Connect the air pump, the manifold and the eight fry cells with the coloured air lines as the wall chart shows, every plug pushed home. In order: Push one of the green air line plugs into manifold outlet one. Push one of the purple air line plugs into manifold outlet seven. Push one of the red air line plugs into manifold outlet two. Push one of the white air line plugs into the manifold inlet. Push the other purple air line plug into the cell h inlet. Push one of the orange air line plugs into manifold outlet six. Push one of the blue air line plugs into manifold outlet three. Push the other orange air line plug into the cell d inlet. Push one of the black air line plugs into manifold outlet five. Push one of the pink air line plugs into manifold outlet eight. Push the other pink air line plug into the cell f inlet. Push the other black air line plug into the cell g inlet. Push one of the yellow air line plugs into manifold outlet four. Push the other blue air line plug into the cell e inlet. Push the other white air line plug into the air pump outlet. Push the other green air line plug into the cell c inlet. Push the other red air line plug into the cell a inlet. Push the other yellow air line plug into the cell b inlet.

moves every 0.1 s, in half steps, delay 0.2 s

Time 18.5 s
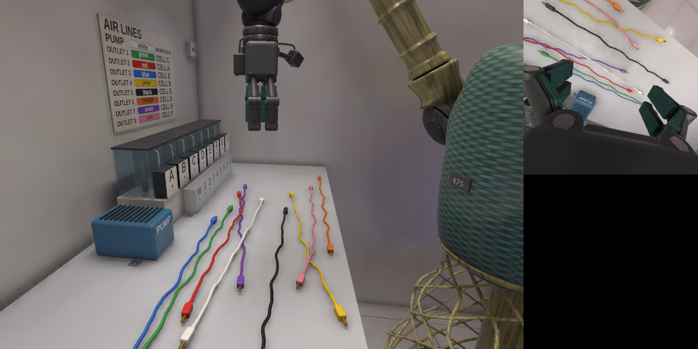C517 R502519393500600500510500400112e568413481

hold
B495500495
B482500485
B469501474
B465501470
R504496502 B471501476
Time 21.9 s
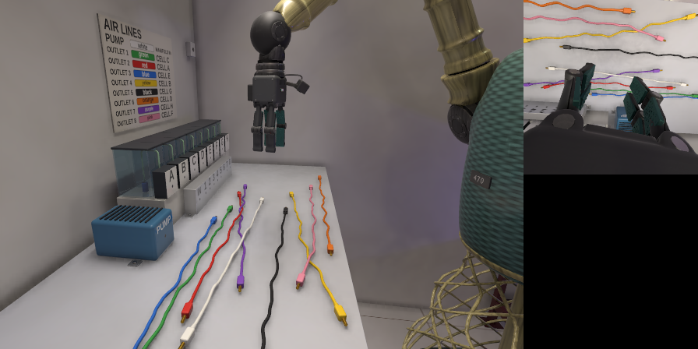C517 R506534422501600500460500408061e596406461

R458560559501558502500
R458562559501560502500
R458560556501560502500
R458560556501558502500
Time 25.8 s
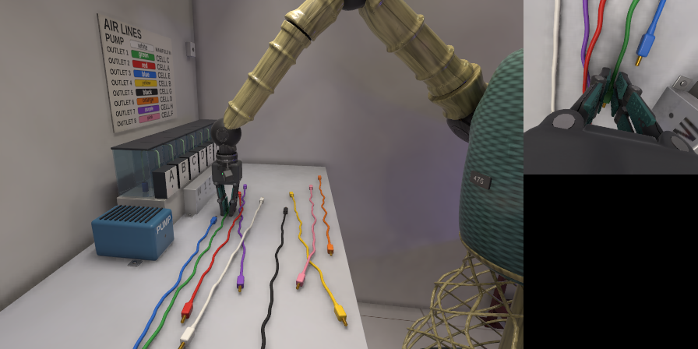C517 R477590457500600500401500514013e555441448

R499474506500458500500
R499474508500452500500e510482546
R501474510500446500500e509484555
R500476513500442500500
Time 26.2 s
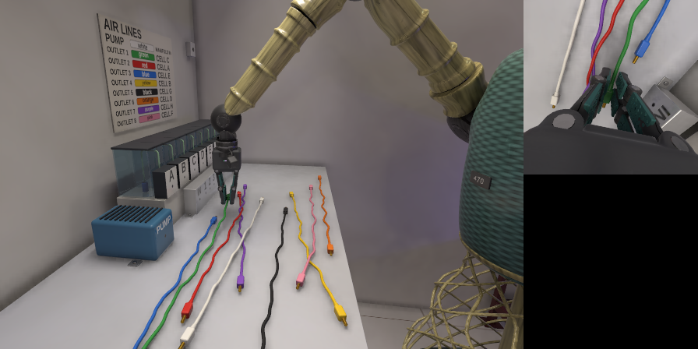C517 R477580458500600500400500493013e559435453

R500482518500438500500
R499484521500436500500
R502488524500436500500
R502492524500436500500
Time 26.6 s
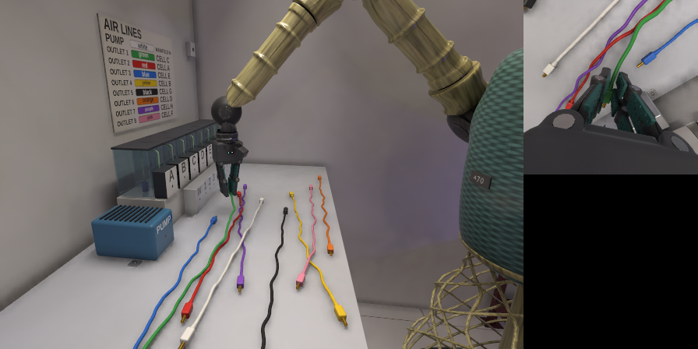C517 R477576460500600500410500456013e561432465

R500496526502438499500
R499498527502442499500e503510566
R499500527500448500500e503512566
R498506525500454500500
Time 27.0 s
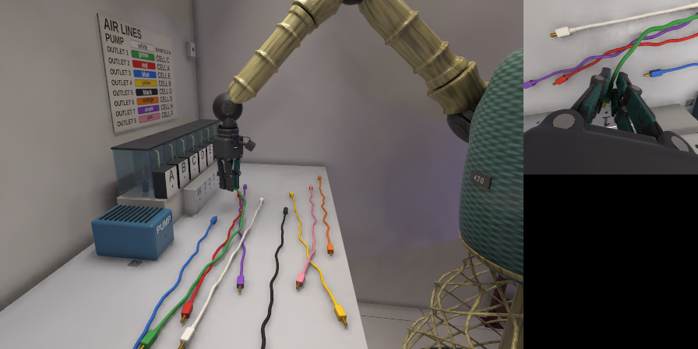C517 R477573466500600500447500415013e563432478

R494518524500464500500
R488528520500474500500
R486534514500486500500
R487534506
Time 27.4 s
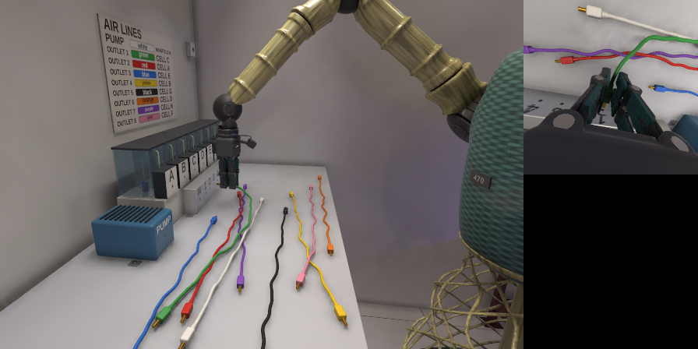C517 R476575472500600500480500402013e562436490

R492522499
hold
hold
R501498502
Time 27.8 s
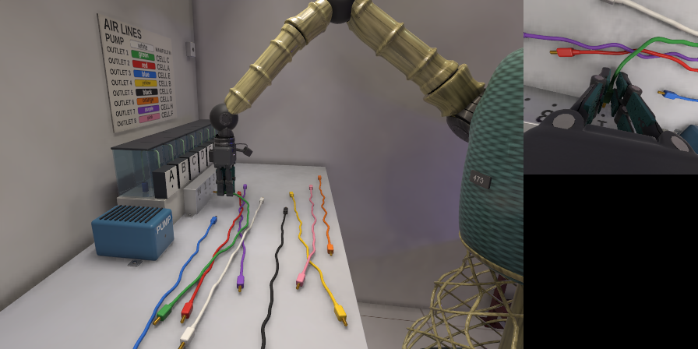C517 R473581474500600500486500401013e558441492

hold
hold
hold
hold
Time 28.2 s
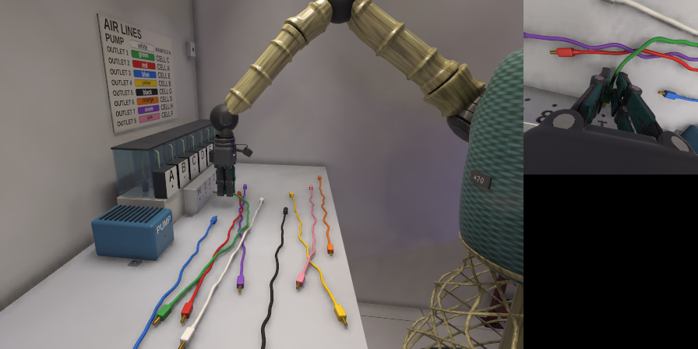C517 R473582474500600500486500401013e558441492

hold
R486500496
R474500493
R475500495
R486500499
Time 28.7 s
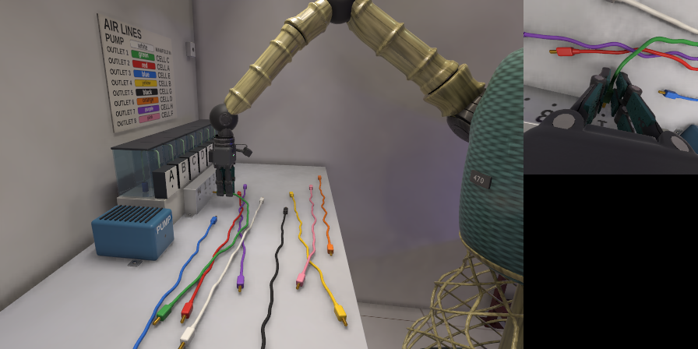C517 R472582474500600500486500401013e558442492

R488502502
R486504502
R487504500
R493500501
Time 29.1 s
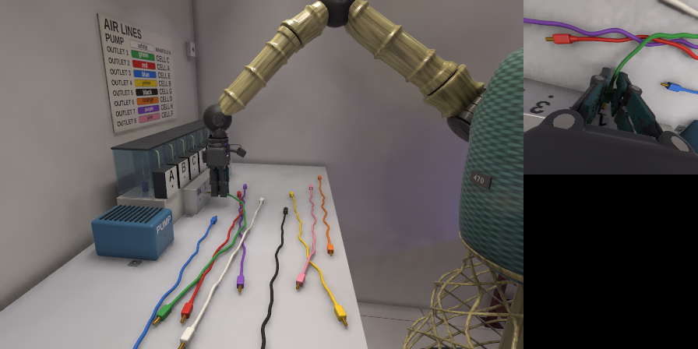C517 R468582474500600500486500401013e555444491

R493498501
hold
hold
hold
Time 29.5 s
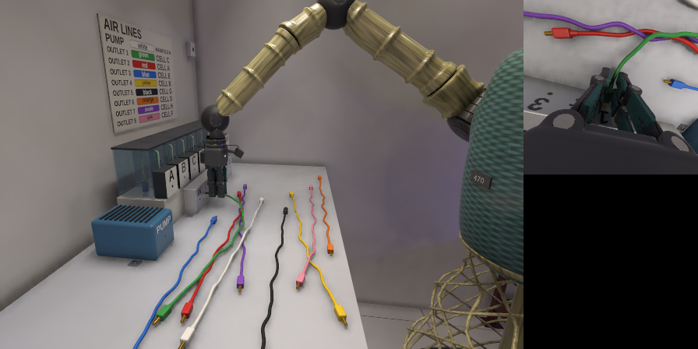C517 R466582474500600500486500401013e555445491

hold
R493500501
R486500502
R478500502
R478500502
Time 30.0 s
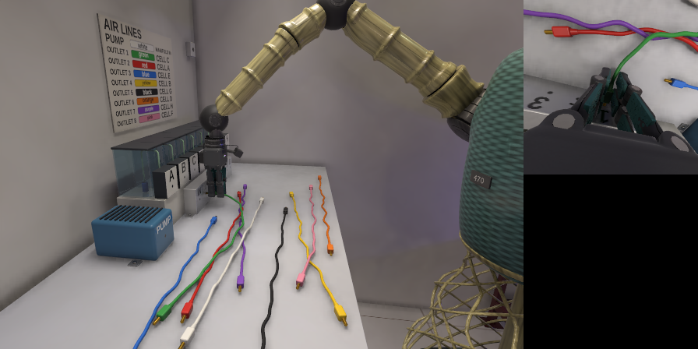C517 R465582474500600500486500401013e554446491

R481500503
R488500502
hold
hold
R493500501
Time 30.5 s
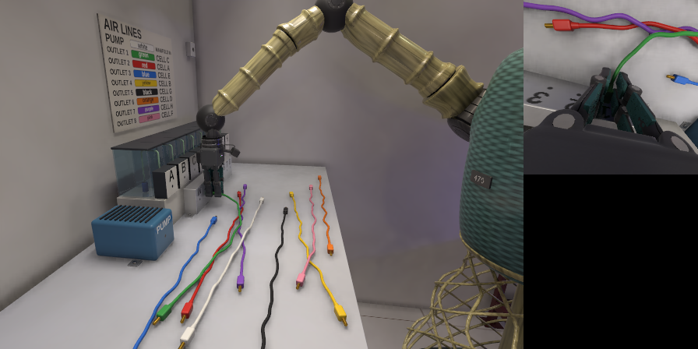C517 R464582474501600500486500401013e553447491

R497500500500500503515
hold
R500500500501500502500
hold
R503496497
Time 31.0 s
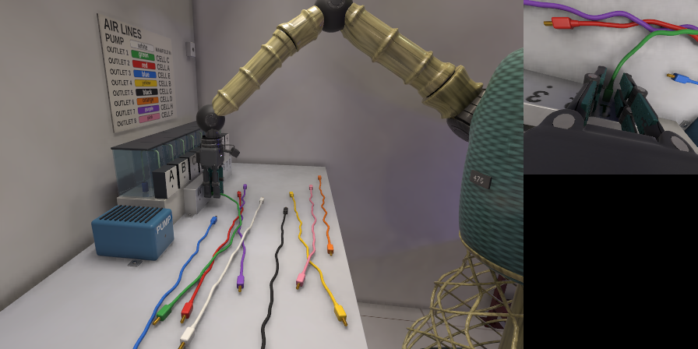C517 R463582474501600500486500401026e553447491

R513478497
R524458498
R535446507500508500500e540456514
R539452519500516500500
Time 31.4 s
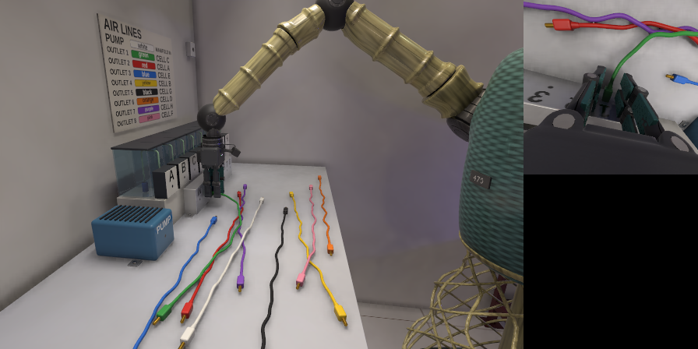C517 R464582474500600500486500401028e555445491

R532472533500528500500
R526488541499540498532
R522500542499548498500
R520504546500552500500
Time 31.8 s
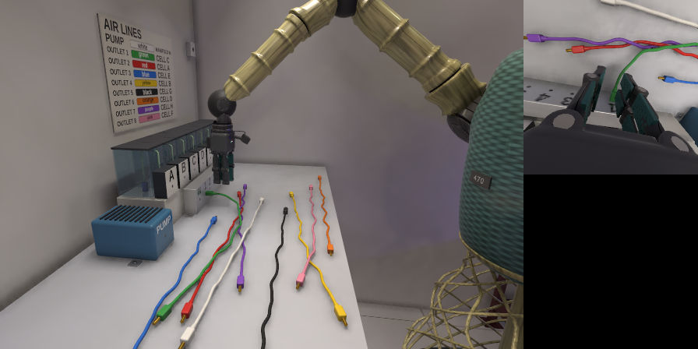C517 R471572477499600500477500403028e563436493

R521506547502556499500
R520504546502560499500
R518504547500564500500
R520504546500562500500
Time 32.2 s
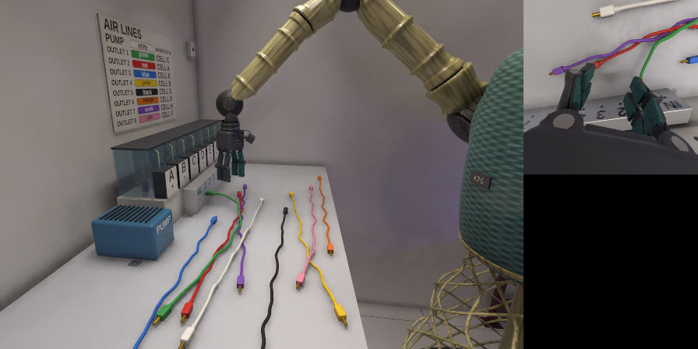C517 R477572488500600500438500421060e565433491

R520506546500560500500e501494489
R519506544502558499500e499496490
R520506546502554499500e498498488
R520506546500550500500
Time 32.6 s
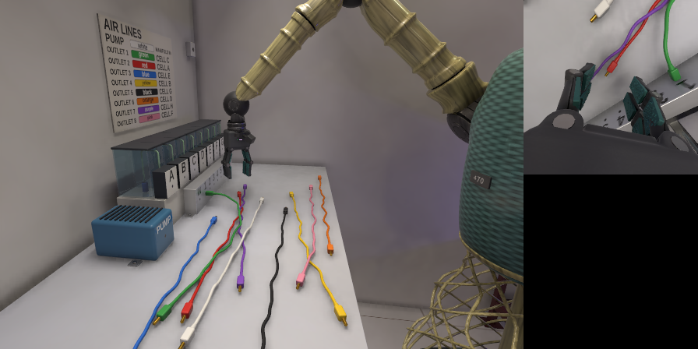C517 R481573499500600499409499459060e566431488

R519504544500542500500
R518504540502534499500
R510504525502520499500
hold
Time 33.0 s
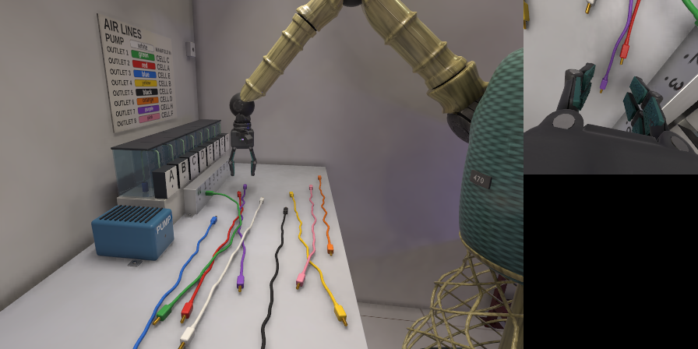C517 R485574509500600499400500497060e566431487

hold
hold
hold
hold
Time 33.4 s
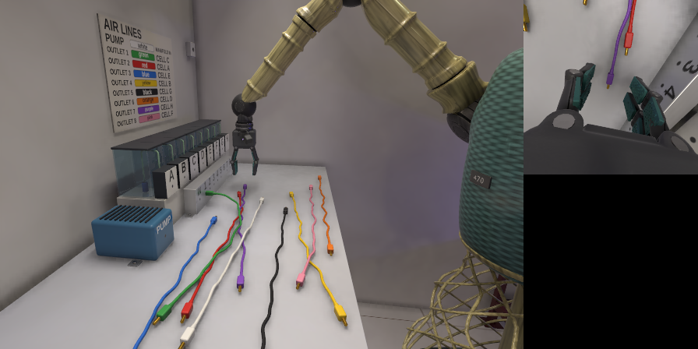C517 R486575512501600500400501505060e565431486

R502498499
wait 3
R501522494500494500467
R501546492500490500500
R499562493500490500500
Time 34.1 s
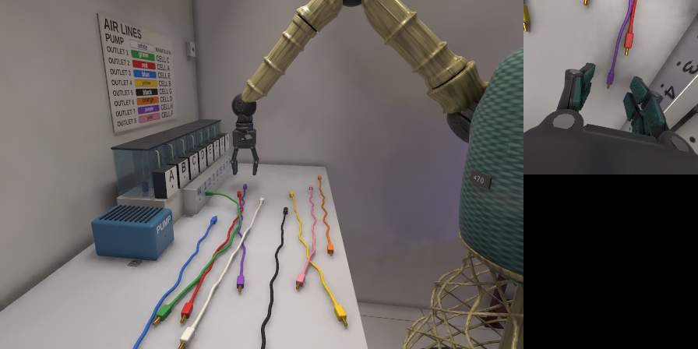C517 R486575512500600500400500505060e566431486

R499562496500492500500
R500550497
R500532497
R502514499500500503500
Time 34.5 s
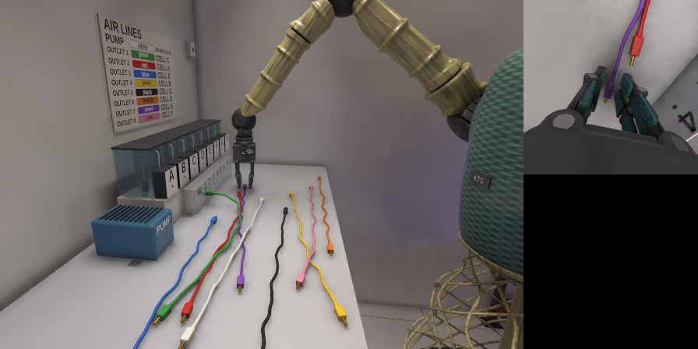C517 R486589511501600500400501498027e560437488

R502508499501500502490
R502508499500500500490
R502508499500500500473
R500506500500500500500
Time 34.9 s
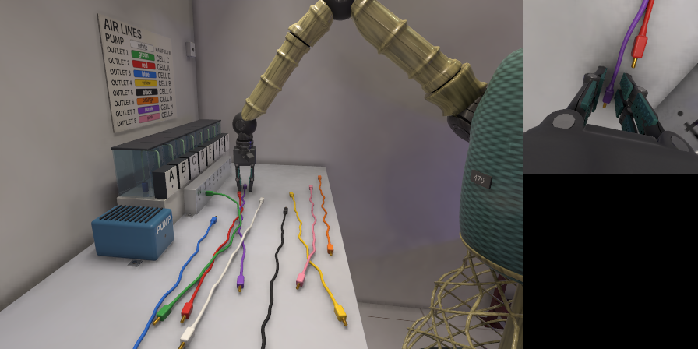C517 R486590511500600500400500498022e558439488

R497506500
hold
hold
hold
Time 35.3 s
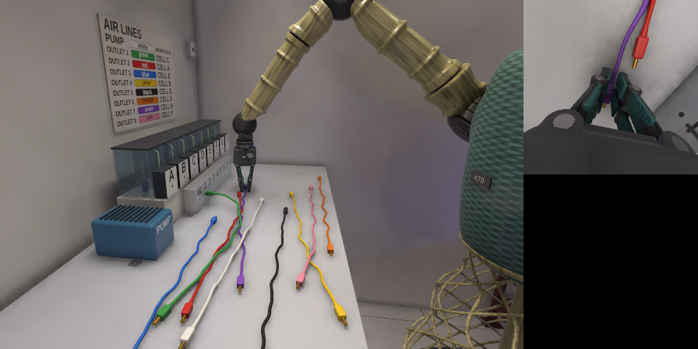C517 R486591511500600500400500497013e558440489

R497480500
R496456501500502500500
R482442507500510500500
R466448515500520500500e504494492
R456478531500528500500e487516500
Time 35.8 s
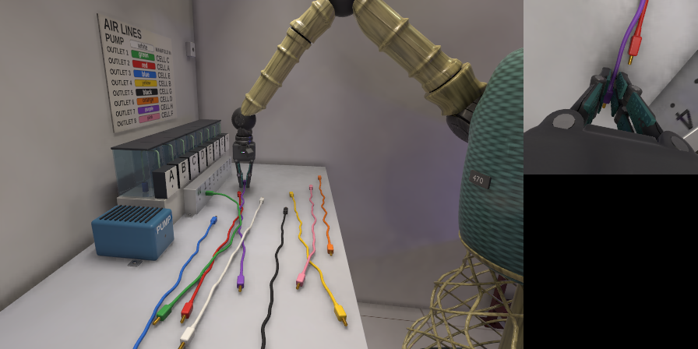C517 R485585511500600500400500499013e560437488

R459508547500532500500e475532508
R480522561500528500500e477534522
R498524567501522502500e487526531
R509524560501512502500
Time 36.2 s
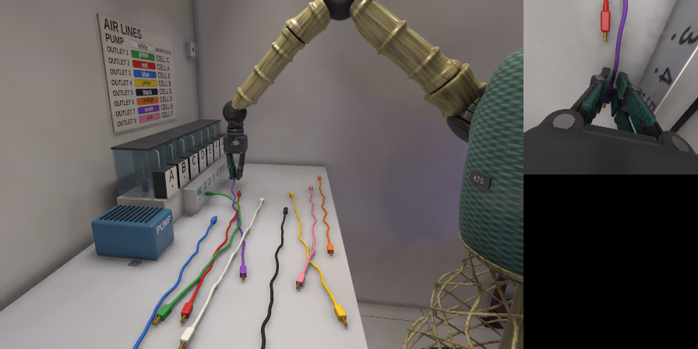C517 R477581517501600500402501518013e558440488

R508520550
R506512529
R503502510
hold
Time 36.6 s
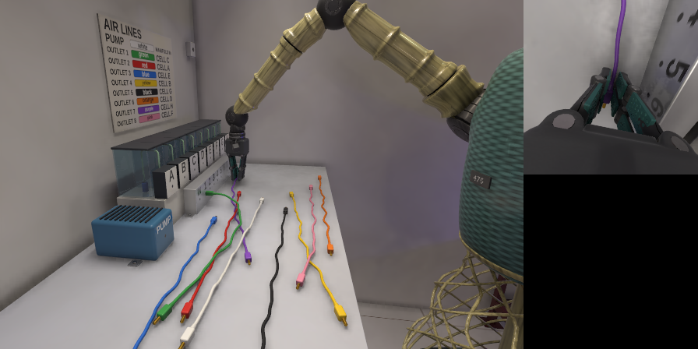C517 R478587532500600500404500528013e556445495

hold
hold
hold
hold
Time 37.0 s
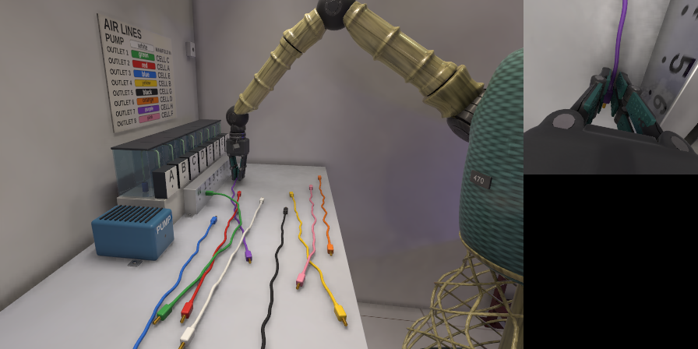C517 R478587532500600500404500527013e556445496

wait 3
R500500500500498500500
R503498503500486500500
R505498509500472500500
R505498512500462500500
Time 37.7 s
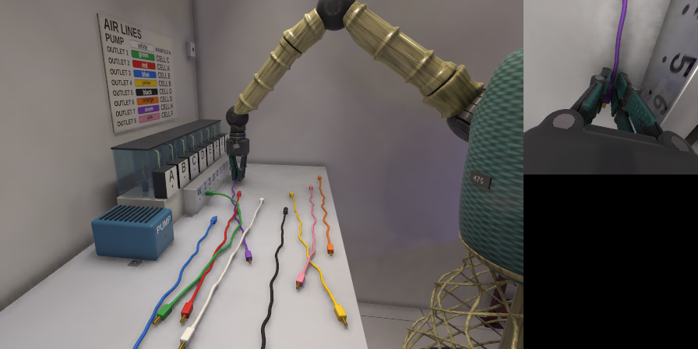C517 R478587532500600500404500527013e556445496

R505498512500456500500
R505498512500450500500
R505498512500446500500
R505498512500442500500
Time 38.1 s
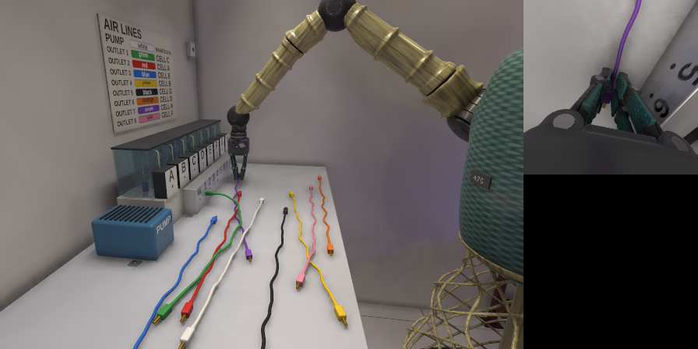C517 R479586535500600500400500500013e559445502

R505498512500440500500
R505498509500438500500
R506498511500438500500e525506552
R505496512500438500500e525508552
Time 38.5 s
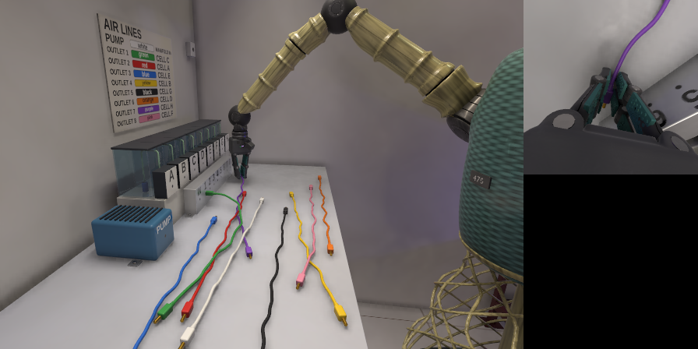C517 R480586537500600500407500462013e563445512

R505496512500440500500e523508546
R503494510500442500500e522508542
R504492507500446500500e522508539
R504490507500450500500e521506535
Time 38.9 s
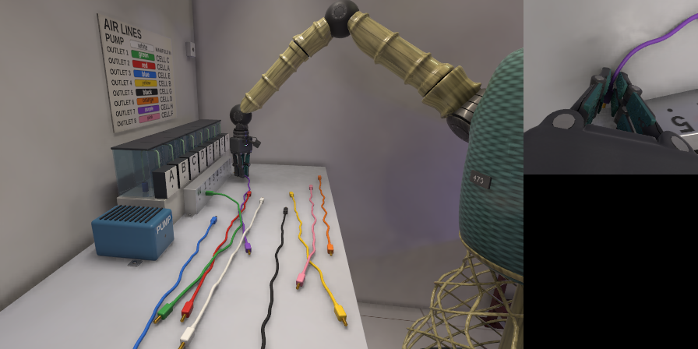C517 R481586540500600500436500424013e568447523

R502488506500458500500e519504529
R504486505500466500500e516502523
R501486502500476500500e514500517
R500490500500488500500e508500509
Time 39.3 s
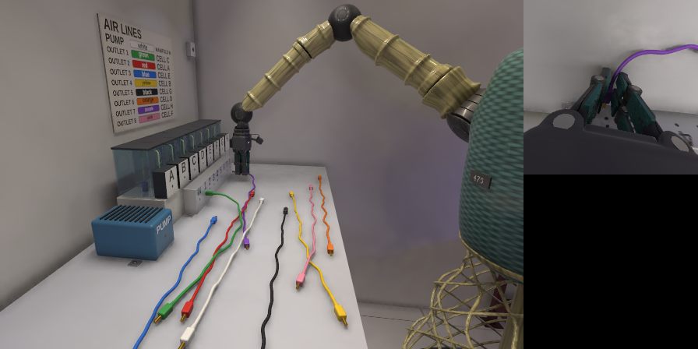C517 R481584542500600500474500403013e572448530

R500496500502496499500e501500502
hold
hold
R492496496
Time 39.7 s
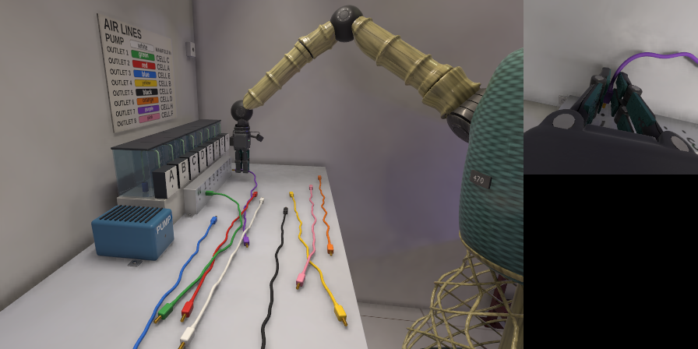C517 R482582542500600500486500401013e574448533

R482494494
R481496495
R489500499
R488502502
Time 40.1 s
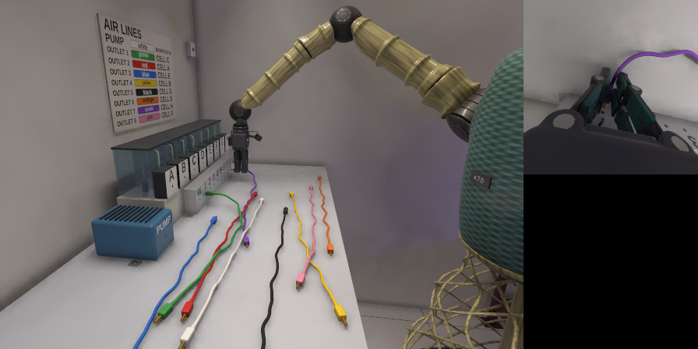C517 R479581542500600500485500401013e573449532

R486504502
R488502502
R493498501
hold
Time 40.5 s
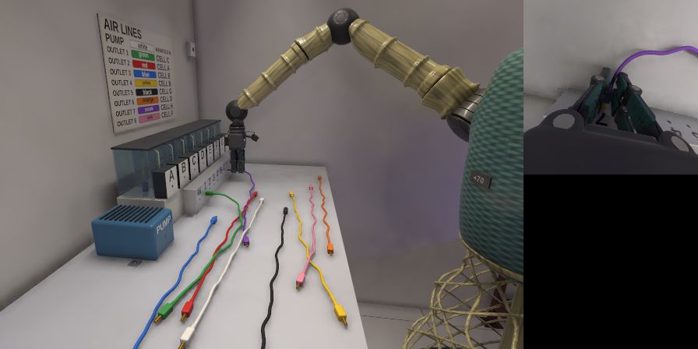C517 R476582542501600500485500401013e571451531

hold
hold
R492498499
R486498502
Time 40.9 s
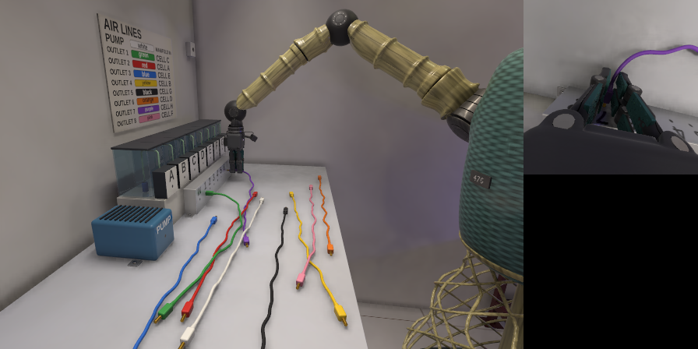C517 R476582542501600500485500401013e570452531

R480498501
R478498502
hold
hold
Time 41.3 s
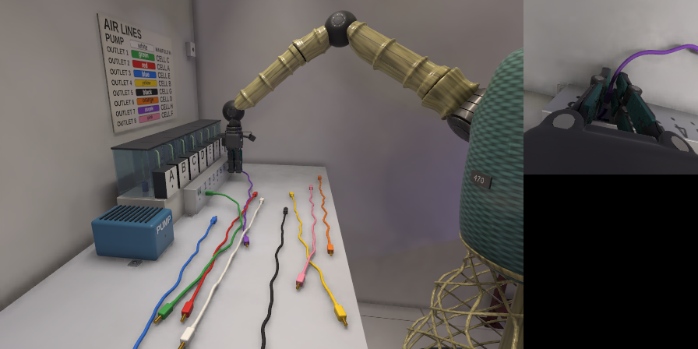C517 R474582542501600500485500401013e569453531

R490498501501500504500
hold
hold
R494498499
R499498498500500503515
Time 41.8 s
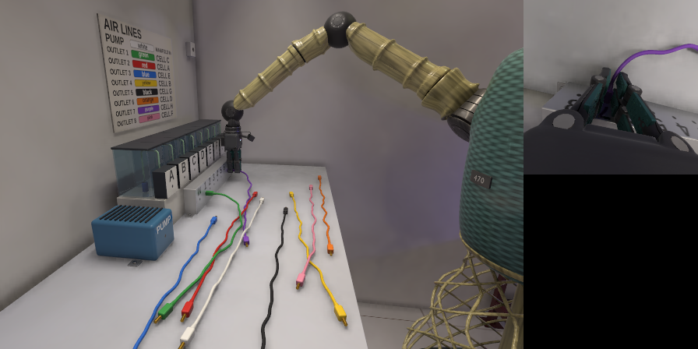C517 R473582543501600500486500401013e568454531

hold
hold
hold
R504494499
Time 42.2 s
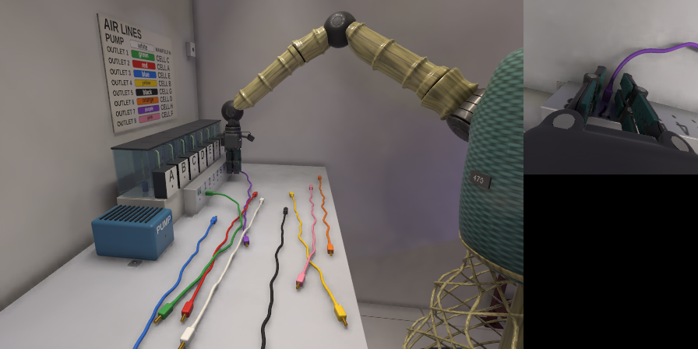C517 R473582542501600500486500401028e569453531

R513478497
R523458494
R534446482500506500500
R537450469500516500500
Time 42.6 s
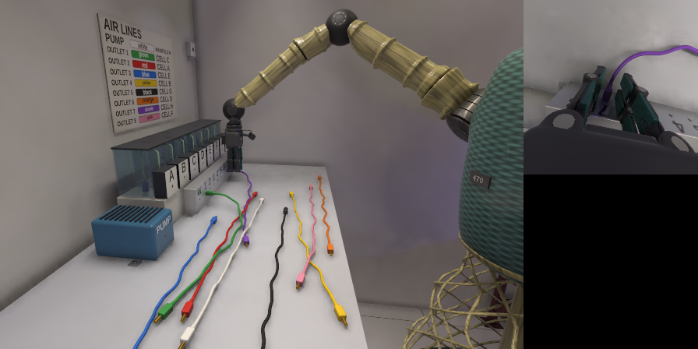C517 R474579542500600500486500401028e570451531

R531468456500526500500
R525488448502536499532
R519500445500546500500e493470448
R516502445499552498500e491474445
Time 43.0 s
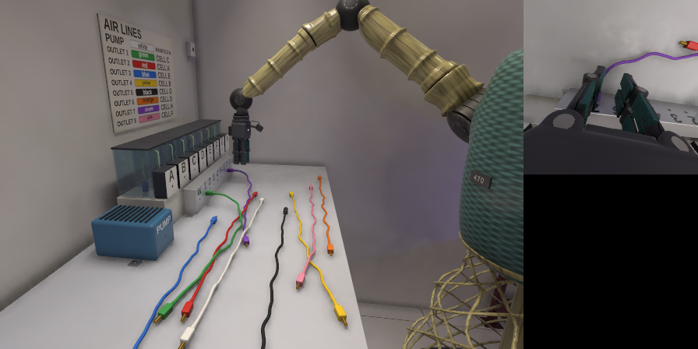C517 R482571535499600500471500404028e577440526

R518504446499554498500e486474439
R516504445500556500500e485472432
R518504443500560500500e485474426
R518504443500562500500e486478423
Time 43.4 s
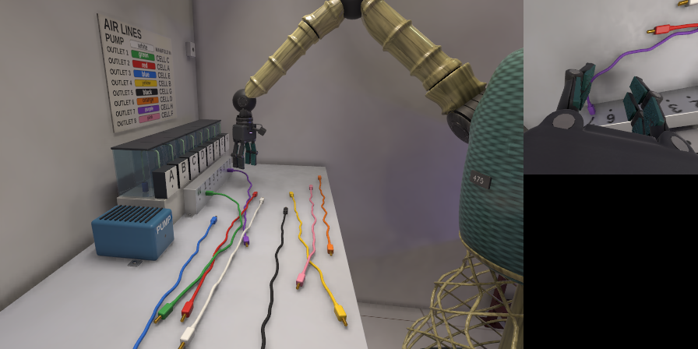C517 R486572523500600500436500423060e575434513

R518504446500560500500
R518504446499560498500
R516504445499558498500
R518504443500556500500
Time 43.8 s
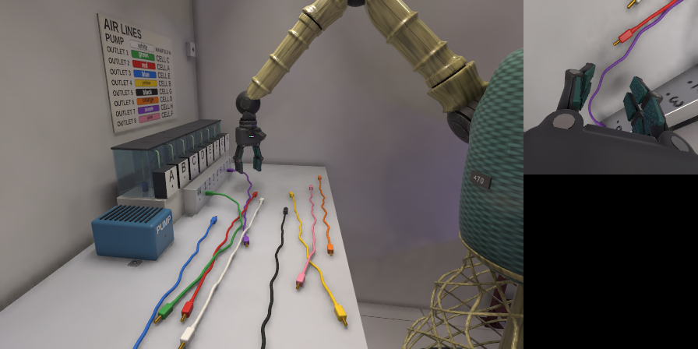C517 R490573511500600500408500461060e572429497

R518504446500552500500
R518504446500546500500
R516504448500540500500
R516504453500532500500
